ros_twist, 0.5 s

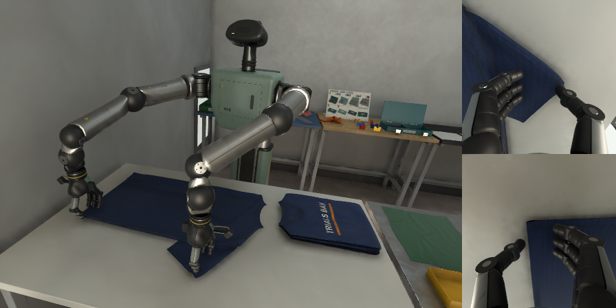R 659 -382 31, -6 1 -100, -97 -23 6, 46, tips 0 -32 144, 23 31 146, 0 31 146, -23 31 146. L 663 119 33, -3 -1 -100, 97 23 -3, 55, tips 0 37 145, 23 -35 147, 0 -36 147, -23 -35 146. Base. Camera 1158 408 645, -84 -36 -41, -41 91 6

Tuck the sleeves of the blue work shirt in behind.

right_twist: {linear: {x: -0.001, y: 0.000, z: -0.024}, angular: {x: 0.00, y: 0.03, z: 0.00}}
right_gripper: {position: 0.047}
right_thumb: {thumb_x: 0.000, thumb_y: 0.000, thumb_z: 0.000}
right_index: {index_x: 0.000, index_y: 0.000, index_z: 0.000}
right_middle: {middle_x: 0.000, middle_y: 0.000, middle_z: 0.000}
right_ring: {ring_x: 0.000, ring_y: 0.000, ring_z: 0.000}
left_twist: {linear: {x: -0.001, y: 0.002, z: -0.030}, angular: {x: 0.00, y: 0.00, z: 0.00}}
left_gripper: {position: 0.054}
left_thumb: {thumb_x: 0.000, thumb_y: 0.000, thumb_z: 0.000}
left_index: {index_x: 0.000, index_y: 0.000, index_z: 0.000}
left_middle: {middle_x: 0.000, middle_y: 0.000, middle_z: 0.000}
left_ring: {ring_x: 0.000, ring_y: 0.000, ring_z: 0.000}
cmd_vel: {linear: {x: 0.000, y: 0.000}, angular: {z: 0.000}}
